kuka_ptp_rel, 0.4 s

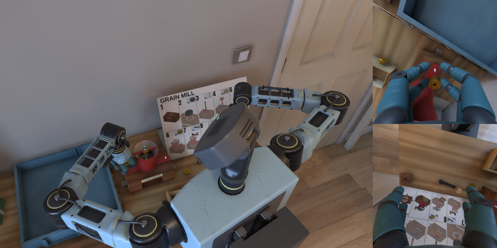R joints 77 85 -81 133 87 -88 -42, 348 -302 211, 0 0 -100, 0 100 0, 112, tips 19 -66 131, 19 66 131, -19 66 131, -19 -66 131. L joints 75 39 -86 95 -101 83 74, 491 139 146, 2 -4 -100, 95 31 0, 18, tips 18 17 131, 19 -17 131, -19 -18 131, -19 18 131. Torso joints 824. Base. Camera -230 341 1274, 52 -36 -77, -55 -83 2

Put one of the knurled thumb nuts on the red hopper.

L: PTP_REL {A1 -0.73, A2 0.25, A3 -0.20, A4 -0.20, A5 -0.46, A6 -1.11, A7 -0.40}
L: GRIP(18.2)
L: SET_middle({middle_x 0.0, middle_y 1.1, middle_z 0.1})
L: SET_ring({ring_x 0.0, ring_y -1.0, ring_z 0.0})
